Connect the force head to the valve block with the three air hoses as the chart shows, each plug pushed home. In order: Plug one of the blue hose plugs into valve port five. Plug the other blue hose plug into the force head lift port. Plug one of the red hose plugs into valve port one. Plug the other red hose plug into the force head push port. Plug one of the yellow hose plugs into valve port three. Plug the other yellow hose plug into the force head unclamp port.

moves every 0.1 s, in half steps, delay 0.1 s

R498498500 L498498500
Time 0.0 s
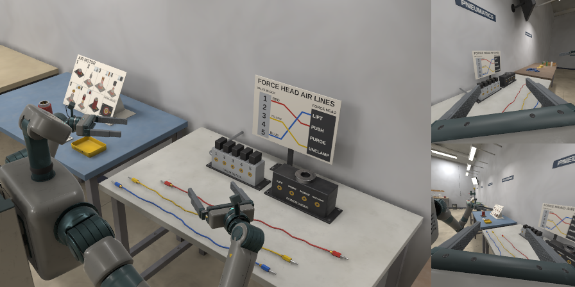C530 R493722568463507593593508536128e486771449 L404739694600507499500487401128e303808671

B500495503
B499481509
B498466516
B497457520
B498458520
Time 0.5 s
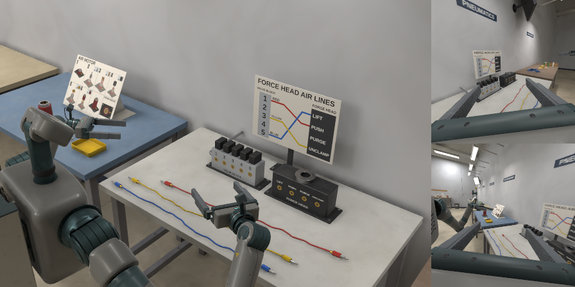C530 R498721566460507591592507539128e492771446 L404739689600507502503487401128e305807664

B498468515
hold
hold
hold
hold
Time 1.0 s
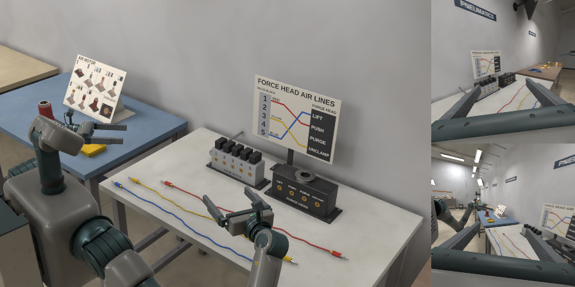C530 R504722561457507590590508543128e504771441 L406739682600507505506487401128e307808651

hold
hold
hold
hold
hold
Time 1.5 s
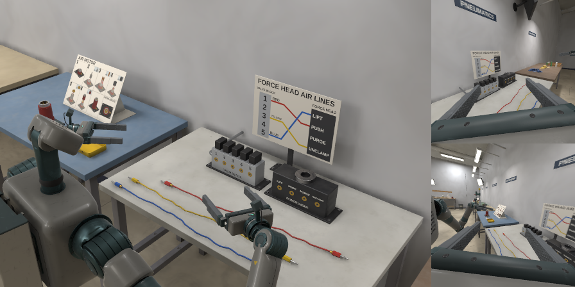C530 R504722561457507590590508542128e504771442 L407738681600507505506488401128e307807651

R496498499
hold
hold
hold
R508506510497506497500 L502504509499496504500
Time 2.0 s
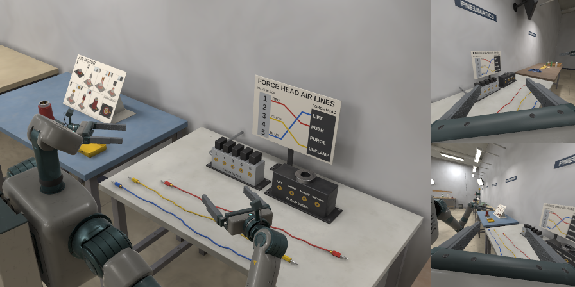C530 R504722561457507590590508542128e504771442 L406738681600507505506488401128e307807651

R520514526491512496495 L505510522500490508496
R539526544483522492500 L511520540500482516500
R556536559476530490497 L513528555498474524492
R567544564472538489500 L513534563497470528500
R574546561471540491496 L508538568495466530497
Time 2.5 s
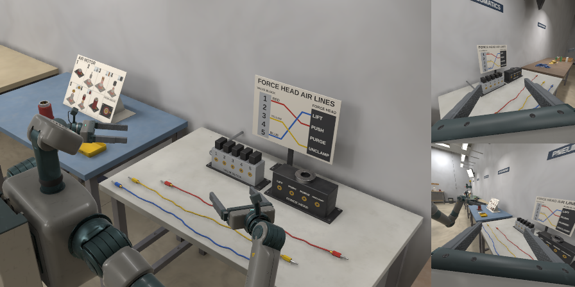C530 R510726569469517593595507531120e506763440 L409742688597517515517488402120e306804654

R573548553471542493500e525396492 L502538566495466530500
R575546545473542493497e529436517 L496538565493464527496
R575548537472542495500e532476537 L493538562493464527500
R576546533472544497496 L490538559491464527496
R575548529471544499500 L484538556489464526500
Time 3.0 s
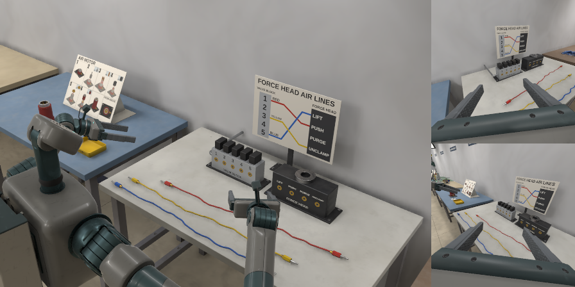C530 R526737579496537593600506502109e512746440 L409750702586537536542490410109e303795663

R572548524473546502496 L481538551489462526496
R568548517475546502500 L476538548488462524500
R565546512477548503496 L475540543487462521496
R560546507476548504500 L472538538487462519500
R554548505478546507496 L472540532485460519496
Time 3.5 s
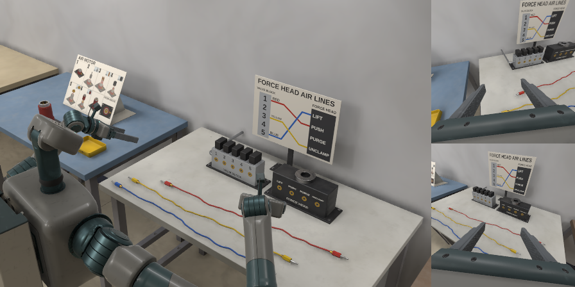C530 R540747583523554581595505470101e519749452 L406759712566554552566492425101e305786670

R549548502478546507500 L471540528485460519500e519464531
R544550498480548507496 L470540521486460517496e509456531
R538548495482548508500 L469540517484460515500e503448532
R532550494484548508496 L470540513485458513496e507450531
R527550492485548511500 L471540509485458511500e514458528
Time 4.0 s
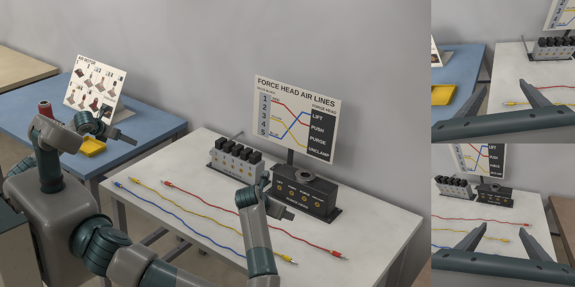C530 R550758584543567561580504440089e524754467 L400767717543566562585494448089e307779676

R522552493487548511495 L474540504485458511495e520464528
R516552492489550510500 L475542500485458509500e527472523
R512550493491550510496 L478542497486456507496e534478523
R506550493492550508500e510510566 L479540493488456505500e534478521
R502552492494550509495e512492559 L482542489489456503495e527458525
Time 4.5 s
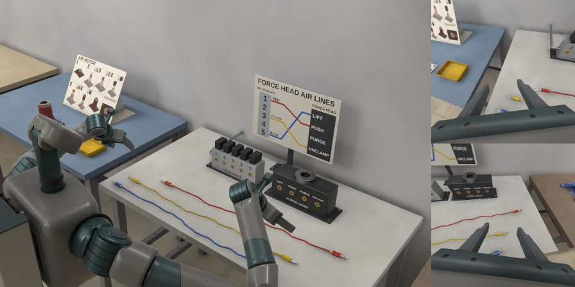C530 R554769583555575538555503416080e527758481 L395776718519575564597496476080e311771681

R498552493494550507500e514478551 L484540488491456504500e515432532
R495552495497550505496e514472551 L487542486491456502495e512412536
R491552494497550505500e513472555 L487542485493454502500e518408535
R489552495497550503496e511472556 L486544482494454501496e525410533
R487552495499550504500e510474560 L489544479496454501500e536416529
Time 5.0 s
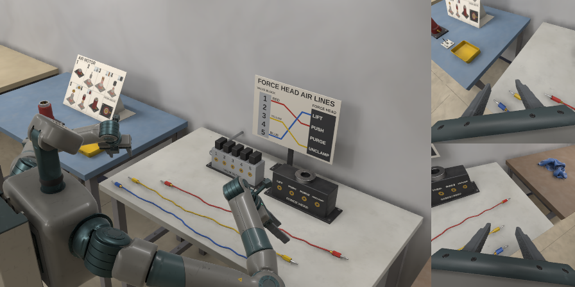C530 R554780582560578515522502402067e529755492 L393785716497579562600498508066e314758688

R484552496500552502495e508476562 L489544479498454501495e542424529
R481552495500552500500e505482565 L489544477500454502500e551428527
R477552494499552498496e504478567 L490544475501454502496e558438523
R473554493499550496500e504464569 L488542472501454502500e563444520
R471552493497550495495e505448571 L489542470503454503495e570454515
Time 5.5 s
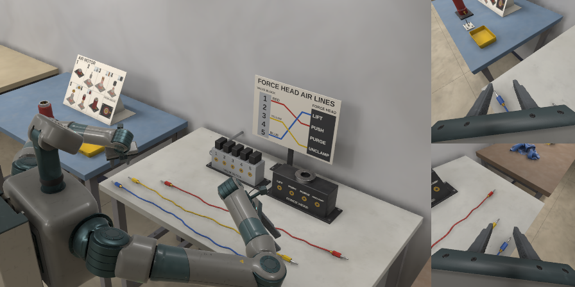C530 R551791581562578492485501401058e531750504 L391795712476579557592499540057e323743693

R469552490498550493500e502442575 L489540470505456505500e573460514
R466548489498548493500e497448578 L491538469505458505500e573466512
R466544488498544493500e494458573 L490532473505464505500e562476507
R470536488495536495497e493470564 L491524477505472505500e550486504
R478524490497526495500e492480548 L494514482503482505500e538488503
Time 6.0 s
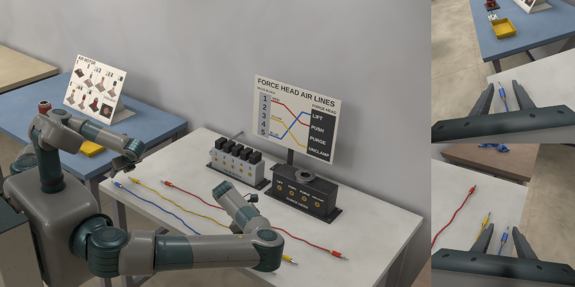C530 R544802580559575469453500411050e531740519 L389803707458576550576499565052e337735696

R483514494499516498500e494490532 L497508487501488502500e531488501
R491506496e497490520 Le521484499
R495504497500504500500e500486510
Le510486500
L499498498500500500500
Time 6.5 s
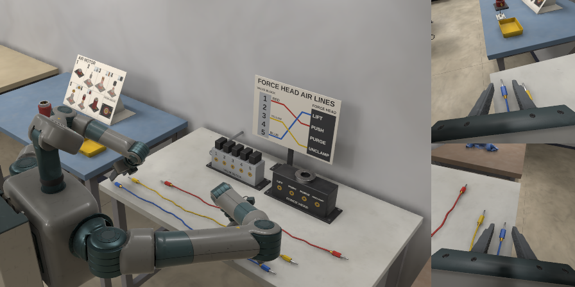C530 R542805579557573463445500416050e530737525 L389805705453574548571500570052e342732696

hold
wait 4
R499498496 L499496496
R499496496
hold
hold
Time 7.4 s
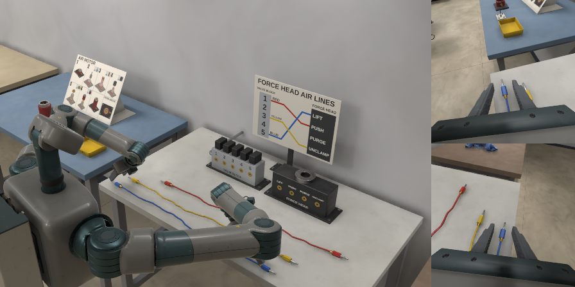C530 R542805579557573463445500417050e530736525 L389804705453574548571500570052e342730696

R499498498
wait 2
R499516498500500500496e498498508 L499514498500500500493e510498500
R499532496500500500488e497492514 L501530496500500500486e520498501
R499550496e496490517 L501548496e527506500
R499556496e495492521 L501554496e523518499
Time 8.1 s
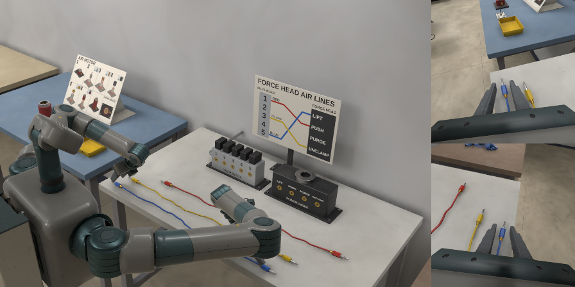C530 R542807578557573462445500417038e530735526 L389807705453574548571500570038e343730696

R499550498e496500517 L501548496e515522499
R499536498 L499534498e513516499
Le506508499
R499508498500500502497 L499506498500500500497
hold
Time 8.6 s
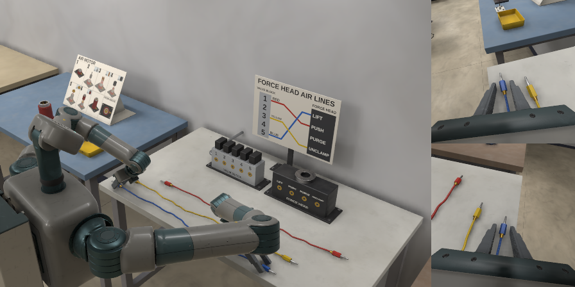C530 R542816578557573462445500417037e530735529 L389815704453574548571500570036e346733696

R499500498500500500465 L499498498500500500465
hold
hold
L500498498
hold
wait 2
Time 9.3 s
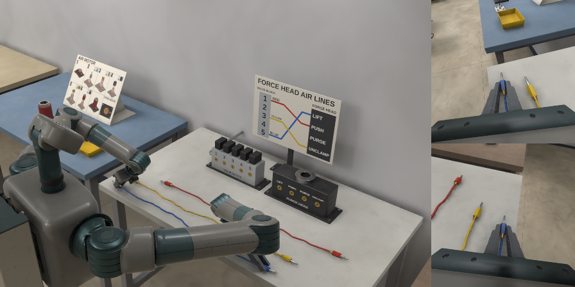C530 R542816578557573462445500417017e530735529 L389816704453574548571500570017e346733696

R500492500500498500500 L500490498500502500500
R501484502502496500500 L509480498502506499500
R503472513502486499500 L527466498502516499500
R506462526504478499500 L552458496505528497500
R507460545505466497500 L584456494505540495500
R510460558505460495500 L609460492506546493500
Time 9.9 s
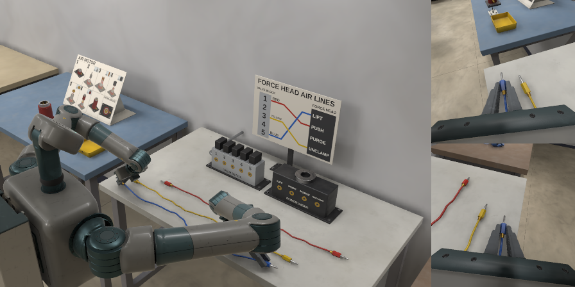C530 R542812581560573468452501412017e530733528 L394811704459574553578499563017e347731696

R511464573507456496500 L629464486506548493500e571476495
R511468583507456496500 L640468485506546493500e582476491
R510470593509454498500 L644472482504546493500e588478487
R508472601509454498500 L647476480504544493500
R509476607509454498500 L649480481502542492500
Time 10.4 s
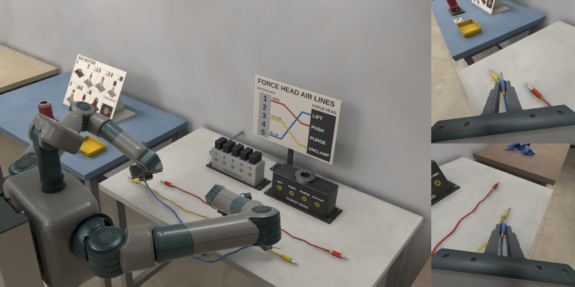C530 R545805597568573491480506402017e530727529 L421804702481573566594493534017e361726695

R507478613509454498500 L649482481502540490500
R511482616511454498500e493490519 L649486481502540492500e579494478
R510484618510454500500e493490519 L649488481502538492500e576494477
R510486620510454500500e493494519 L649488481500538492500e574496475
R508488619510454502500e493504521 L649490481500538492500e570500474
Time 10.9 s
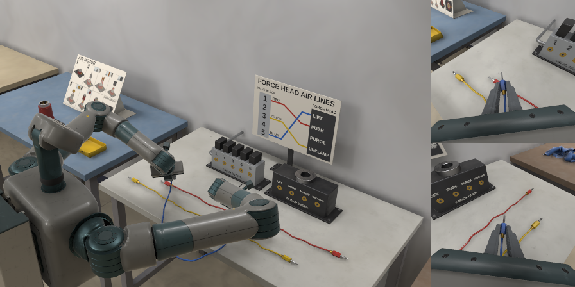C530 R547802620567572517512512401017e528724533 L451802699503573569599489507017e377724691

R508492619510454502500e492506523 L649492481500540492500e566500473
R508494617510454502500 L651494481500540490500e560504474
R511496616510454502500 L650496483498540489500e558510473
R510498612509454504500 L650496485498542491500e556514473
R512498604509454504500 L650498485496544491500e554514472
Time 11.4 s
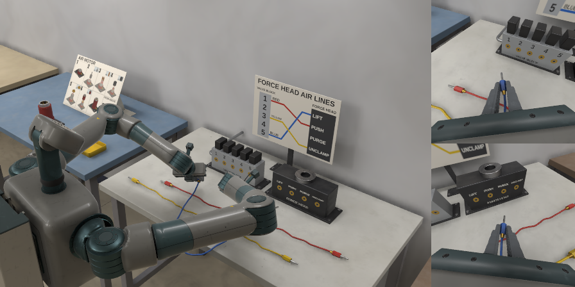C530 R549801645556572541542518411017e527724538 L483801695525572564597484481017e391724685

R511504597507454506500 L647502487496546491500e550520473
R511506589507454506500 L642502492497548489500e543524476
R511504581507456506500 L635502496497550489500e536524480
R511504564507460506500 L617504502496548491500
R510502550507468504500 L596506505494544490500
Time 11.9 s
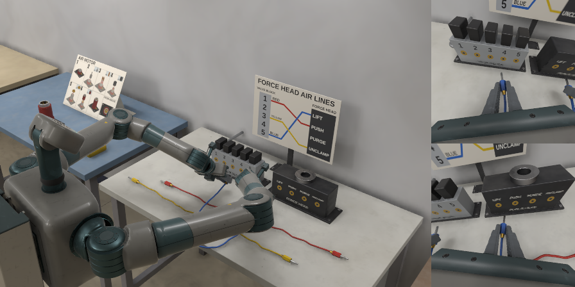C530 R552803664537572559567523429017e525726543 L512801693548572551585478451017e401726680

R511500531505480503500 L565504506496532493500
R507498520 L539500508497522495500
R503498511502496500500 L518498509
R502496507 L508498508
R503498505 L504500509
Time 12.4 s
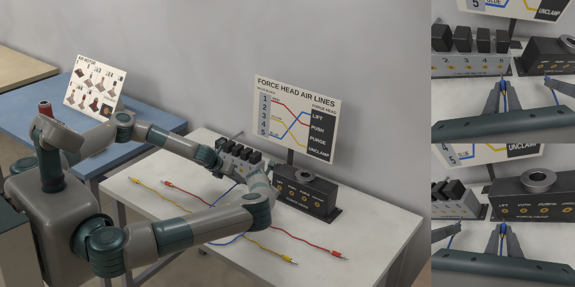C530 R554803670528571565574526439017e524728546 L524802695558571539573474437017e403729678

R503498505 L502500507
L503500505
R500498502 L501498504
hold
R498496500
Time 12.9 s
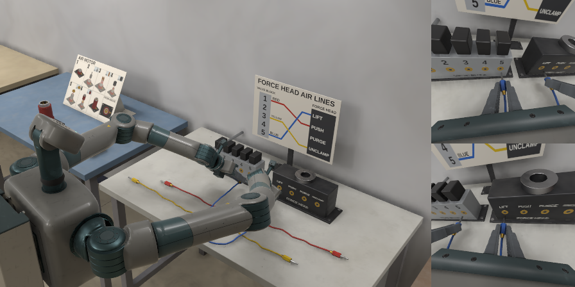C530 R555803671528571565575526439017e523728547 L525803696558571539573474437017e404730678

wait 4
R497496497
hold
hold
hold
R500500502 L499496504
R504502509 L504496509
R509502515500498500500 L511496515
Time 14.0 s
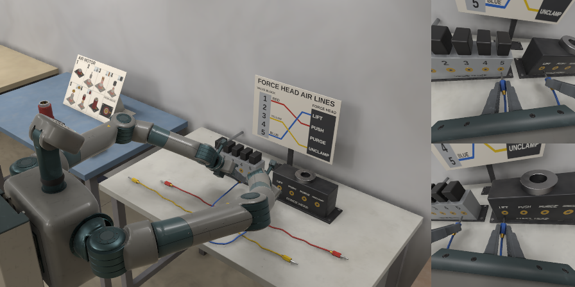C530 R555803672528571565575526439017e523728547 L525802697558571539573474437017e404730678

R514500520 L514498518500500498500
R517498525 L519498523
R520498528 L522498526
R522498528 L523496530
R523498530 L525496533
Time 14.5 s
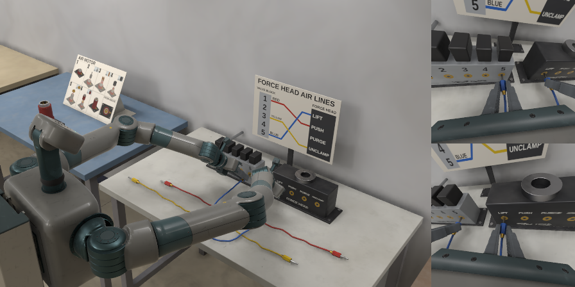C530 R559803676528571565575526439017e521731552 L529803701559571539573474437017e406731676

R525498533 L525496533
R523498530 L523496530
R522500528 L522498528e526506480
R512500517 L514498518e520504486
R501498504 L501496504
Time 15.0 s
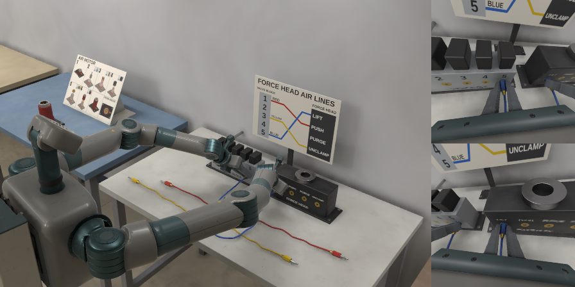C530 R562803680527572564575526439017e516735559 L532803705558572538573474437017e411733673

R493498494 L493496494
R492498492 L492496492
hold
L493496494
hold
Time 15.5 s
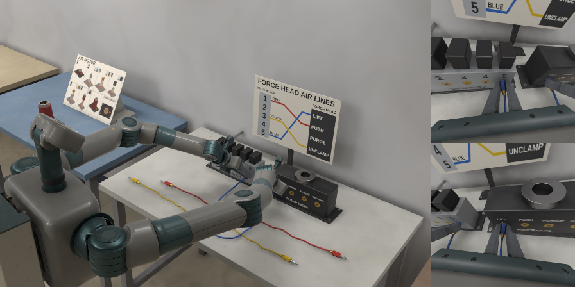C530 R562803680528571565575526439017e518733557 L532803705559571539573474437017e409732674

hold
R493498496500500498519 L493496496500500500519
hold
hold
L497496497
hold
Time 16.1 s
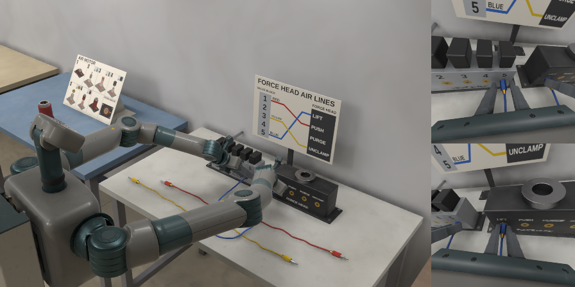C530 R562803680528571565575526439017e518733557 L531802704559571539573474437036e409731674

hold
hold
hold
hold
hold
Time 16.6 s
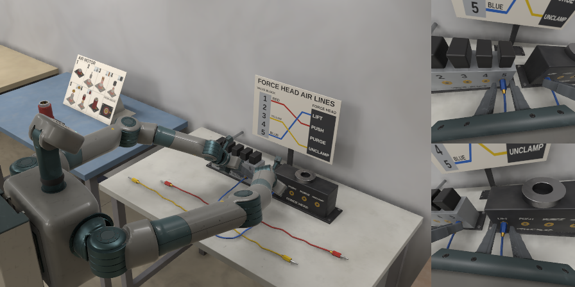C530 R561803680528570565575526439036e518733556 L531802704559571539573474437036e409731674

hold
R494488490 L489484493
R492476482500502500500 L482472489500498500500
R491464471500508498500 L470462487501490502500
R491458463499516498500e511454480 L462460487503480503500
R496464456499526496500e508450485 L456468487503468505500
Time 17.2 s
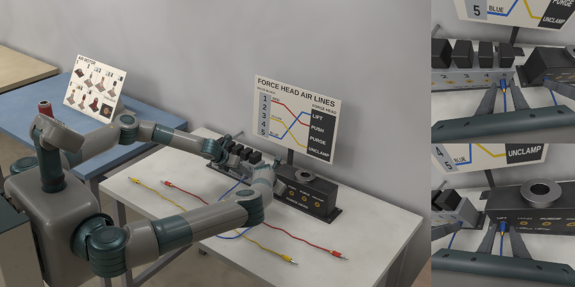C530 R561801678529570565574526438036e520730554 L530799703558571540574474438036e407729676

R509474449497534495503 L448478495505458505503
R521486441496540493500 L438486499505452505500
R530490435496544493500 L432494502506450508500
R541492426496546493500 L421494503504450507500
R547492419496546493500e501490494 L414494506504450507500e517486488
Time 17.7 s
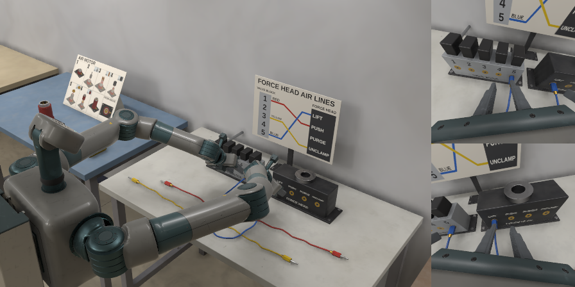C530 R563796667546570555559522423039e522721550 L519795702543571556589478460039e408724675

R555494411494544492500e502490492 L403496509504450507500e510490494
R558496405493544494504e502492492 L399498508504450509504e507492496
R564498398491544494500 L392502511502450511500
R567502395491546496500 L390504510500450510500
R570504392491546496500 L386506511500448510500
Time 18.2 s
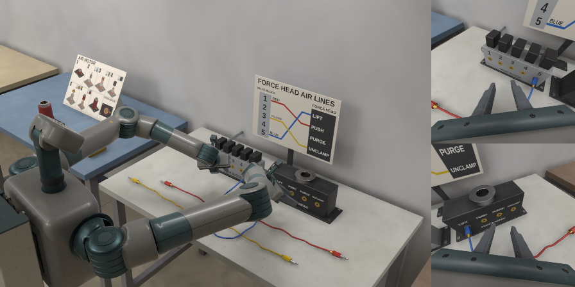C530 R574796650563569535533517407043e523719546 L501795704518571568598483492043e409722674

R570506390491546496500e503510497 L383508508500448510500
R570508390491546496500e500510498 L383510508500448510500
R570508390491544496504 L383510508498450510503
R570510392492544498500 L383514506498450510500
R568512391492546500500 L385514507496450509505
